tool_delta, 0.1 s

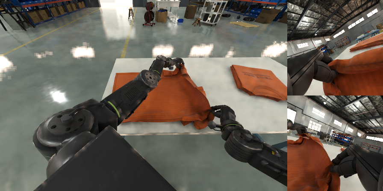R 337 402 261, -5 76 64, 60 -49 63, 0, tips 13 37 105, 19 46 107, 4 45 106, -10 38 102, -23 40 92. L 290 402 644, 64 77 5, -65 58 -49, 0, tips 11 -42 101, 17 -48 105, 2 -49 106, -10 -41 103, -23 -43 92. Base. Head 40 48. Camera 1301, 0 74 67, 100 0 0

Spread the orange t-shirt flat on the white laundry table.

R484497513502487505500t505538474i496475487m500487492r500501500l500500500 L501505521505487490500t507475483i499521490m502512494r500499500l500500500 B500500500
